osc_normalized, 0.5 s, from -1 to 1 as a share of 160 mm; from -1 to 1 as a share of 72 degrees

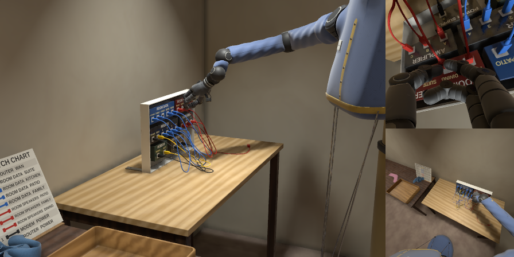R 752 -656 1099, 60 -40 -69, 72 65 25, 0, tips 0 -25 172, 15 -2 169, -15 -25 119. Base. Camera 826 1847 1573, -4 -97 -23, -100 4 0

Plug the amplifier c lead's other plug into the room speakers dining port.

[0.000, 0.000, 0.000, 0.000, 0.000, 0.000, 1.00, 0.000, 0.000, 0.000, -0.003, 0.009, 0.009, 0.000, 0.000, 0.000, 0.000, 0.000, 0.000]
